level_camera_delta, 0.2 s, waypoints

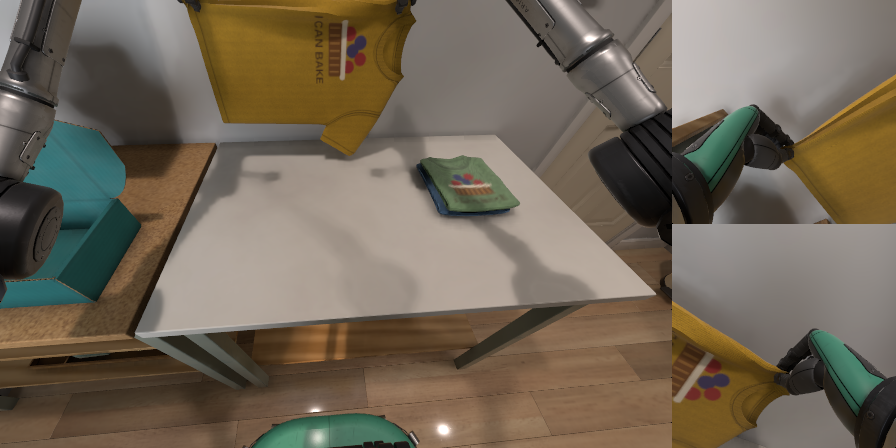R 124 62 635, -5 78 62, -5 -62 78, 0, tips 14 36 125, 19 49 125, 5 50 127, -12 47 122, -28 49 109. L -258 61 607, -4 78 63, 4 63 -78, 0, tips 15 -37 125, 22 -49 125, 2 -47 125, -12 -47 122, -28 -49 109. Base. Camera 421, 1 75 66, 100 -1 0

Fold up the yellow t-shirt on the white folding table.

R499502503504500500500t504530487i500484493m500489494r500501500l500500500 L499502504504499500500t503471487i498514494m502508496l500500500 B500500500
